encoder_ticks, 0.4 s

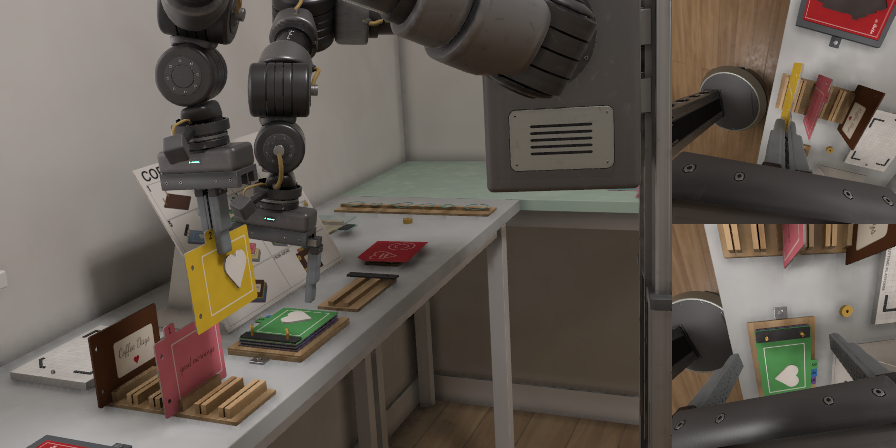R joints 98 -9 -114 97 -65 -4 -72, 461 48 105, 15 4 -99, 99 -6 15, 110. L joints 119 32 -121 119 -66 17 71, 456 237 223, -5 0 -100, 98 -21 -5, 1. Torso joints 759. Base. Camera 42 1255 499, 24 -94 -24, -97 -23 -8
3164,1949,756,3149,1313,2003,1234,110,3399,2411,673,3404,1296,2239,2861,1,759,0,0,2048

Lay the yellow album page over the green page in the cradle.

3248,1952,780,3330,1301,1863,1241,110,3355,2349,693,3274,1289,2374,2903,0,760,0,0,2048
